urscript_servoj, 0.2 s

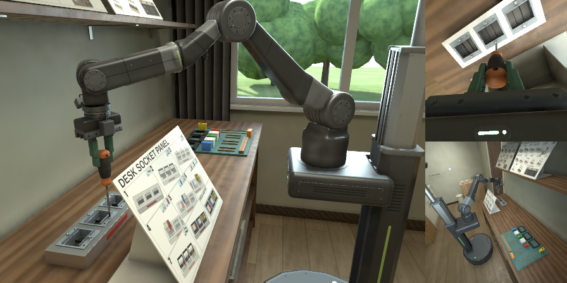R joints -34 61 42 0 78 -121, 668 339 225, 0 0 -100, -42 -91 0, 31. Torso joints 520. Base. Camera 216 1050 541, 20 -93 -32, -98 -21 0
servoj([-0.6021, 1.0565, 0.7290, -0.0010, 1.3545, -2.1082])
rq_move(184)
set_torso([0.520])
set_base([0.000, 0.000, 0.0000])

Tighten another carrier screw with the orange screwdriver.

servoj([-0.6017, 1.0638, 0.7268, -0.0011, 1.3512, -1.9080])
rq_move(205)
set_base([0.000, 0.000, -0.0001])
